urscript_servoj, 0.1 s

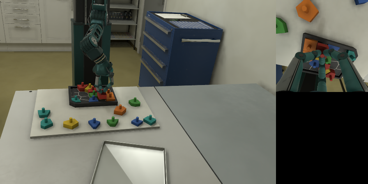R joints 24 -5 86 40 -86 80, 343 -42 92, 1 0 -100, -33 -94 0, 7, tips 0 -11 151, 11 6 151, -10 6 151. Torso joints 825. Base. Camera 1451 -353 691, -81 37 -46, 37 92 10
servoj([0.4276, -0.0815, 1.5027, 0.6979, -1.5063, 1.4015])
rq_move(243)
set_thumb([0.000, -0.011, 0.151])
set_index([0.011, 0.006, 0.151])
set_middle([-0.010, 0.006, 0.151])
set_torso([0.825])
set_base([0.000, 0.000, 0.0000])

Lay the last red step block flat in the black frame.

servoj([0.4257, -0.0750, 1.4729, 0.6985, -1.4867, 1.3876])
rq_move(255)
set_thumb([0.000, 0.001, 0.145])
set_index([-0.006, -0.004, 0.140])
set_middle([0.006, -0.003, 0.141])
